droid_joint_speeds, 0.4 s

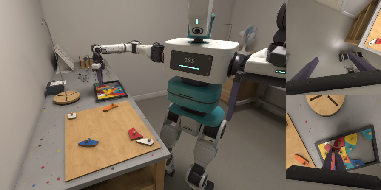R joints 97 117 -93 96 -92 94 37, 200 -649 105, 1 1 -100, -84 -54 -1, 12. L joints -22 132 38 100 129 -91 32, 409 318 311, 0 0 -100, 0 -100 0, 128. Torso joints 336. Base. Camera 850 295 573, -69 -57 -46, -63 78 -2

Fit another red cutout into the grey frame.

[-0.06, -0.05, 0.06, -0.98, -0.04, -0.05, 0.07, 1.00, 0.00, 0.00, 0.00, 0.00, 0.00, 0.00, 0.00, 0.00, 0.000, 0.000, 0.000, 0.000]
